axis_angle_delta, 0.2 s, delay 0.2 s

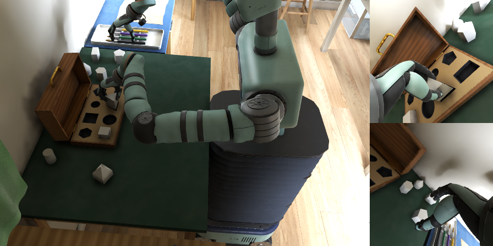R 571 -289 967, 0 0 -100, 100 0 0, 70, tips 13 -2 104, 17 81 105, 4 80 105. L 580 -38 876, 0 2 -100, -100 2 0, 28, tips 13 -17 105, 18 -56 105, 3 -59 105. Base. Camera 299 790 1728, -1 -65 -76, -100 -5 5

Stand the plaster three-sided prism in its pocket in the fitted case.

right position: 0.0 0.0 0.0; rotation: -1.00 -0.07 -0.03 0.1; gripper: 7.0; thumb: 0.0 0.1 0.0; index: 0.0 0.0 0.0; middle: 0.0 0.0 0.0
left position: 0.0 0.0 -0.8; rotation: 0.15 0.34 0.93 0.4; gripper: 1.3; thumb: 0.1 -1.1 -0.2; index: 0.0 0.6 -0.2; middle: 0.1 0.5 -0.2
base: 0.0 0.0 0.0
